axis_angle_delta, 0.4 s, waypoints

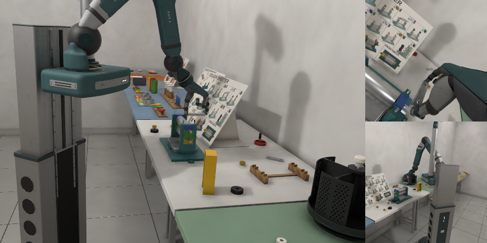R 379 316 1056, -4 7 -100, 80 59 1, 48, tips 15 3 124, 15 87 126, 7 45 63. Base. Camera 842 -995 1389, -36 90 -26, 92 39 6

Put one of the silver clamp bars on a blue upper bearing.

position: -2.9 0.6 -1.8; rotation: 0.87 0.49 0.00 2.3; gripper: 3.3; thumb: 0.0 1.2 0.0; index: 0.1 -1.1 -0.1; middle: 0.0 0.0 0.0
base: 0.0 0.0 0.0
